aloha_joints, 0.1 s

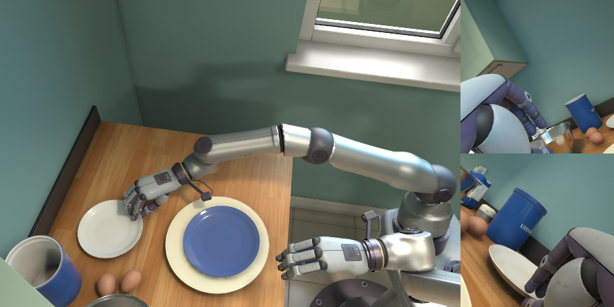R joints 8 61 35 53 23 -78, 842 -284 25, 59 19 -78, 75 22 62, 7, tips 17 34 136, 23 56 138, 5 59 138, -12 59 134. L joints -36 22 135 -143 65 151, 517 -20 197, 74 -11 -66, -67 -3 -75, 25, tips 17 -31 137, 24 -72 138, 5 -72 138, -14 -73 133. Camera 722 258 982, -14 -59 -80, -98 19 3
[-0.625, 0.384, 2.353, -2.488, 1.143, 2.644, 0.24, 0.017, -0.031, 0.137, 0.024, -0.072, 0.138, 0.005, -0.072, 0.138, -0.014, -0.073, 0.133, 0.147, 1.069, 0.612, 0.929, 0.403, -1.354, 0.07, 0.017, 0.034, 0.136, 0.023, 0.056, 0.138, 0.005, 0.059, 0.138, -0.012, 0.059, 0.134]

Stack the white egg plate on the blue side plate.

[-0.624, 0.384, 2.353, -2.489, 1.143, 2.644, 0.24, 0.016, -0.030, 0.137, 0.024, -0.072, 0.138, 0.005, -0.072, 0.138, -0.014, -0.073, 0.133, 0.145, 1.075, 0.601, 0.916, 0.405, -1.341, 0.02, 0.018, 0.040, 0.135, 0.023, 0.050, 0.136, 0.005, 0.058, 0.137, -0.012, 0.052, 0.134]
